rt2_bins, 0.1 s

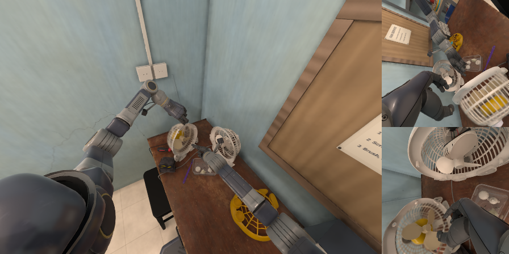R 574 145 154, 37 91 -21, 55 -39 -73, 21, tips 15 22 124, 15 72 125, 6 43 74, -10 40 66, -21 39 60. L 617 249 302, 47 -16 -87, 38 92 3, 38, tips 15 -20 125, 23 -73 125, 6 -74 125, -10 -40 66, -21 -39 60. Camera 112 27 779, 68 22 -70, 31 -95 0

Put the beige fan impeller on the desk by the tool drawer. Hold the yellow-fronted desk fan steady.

0 133 137 124 131 128 127 199 128 128 128 128 128 128 128 128 128 128 128 128 128 128 128 129 128 122 128 128 127 154 128 128 128 128 128 128 128 128 128 128 128 128 128 128 128
